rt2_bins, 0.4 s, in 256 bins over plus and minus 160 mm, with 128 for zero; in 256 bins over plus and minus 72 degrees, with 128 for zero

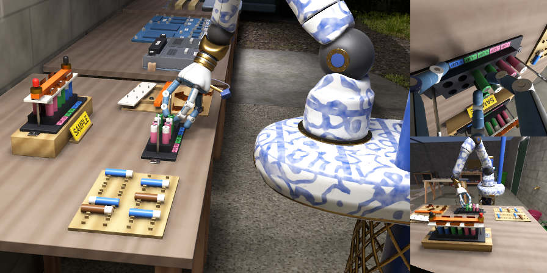R 437 -195 61, 41 41 -82, 49 65 57, 55, tips 0 -61 147, 21 11 147, -19 9 148. Base. Camera 269 1100 557, 6 -92 -39, -99 -9 5

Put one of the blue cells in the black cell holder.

0 129 128 144 128 129 127 159 128 128 128 128 128 128 128 128 128 128 128 128
